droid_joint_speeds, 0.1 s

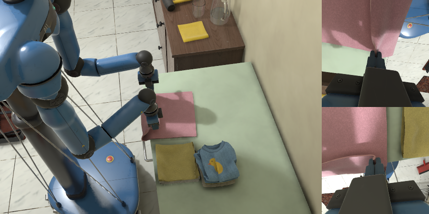R joints -33 -3 104 -3 -97 32, 384 -33 858, 9 0 -100, 0 -100 0, 6. L joints -6 -9 110 0 -97 -89, 391 184 857, 7 0 -100, -99 9 -7, 4. Torso joints 755. Base. Camera 357 -878 2172, 4 58 -81, 99 -13 -5

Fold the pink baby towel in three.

[0.16, 0.23, -0.43, 0.10, 0.03, 0.09, 0.93, 0.01, 0.24, -0.44, 0.03, 0.05, -0.04, 0.99, 0.000, 0.000, 0.000, 0.00]
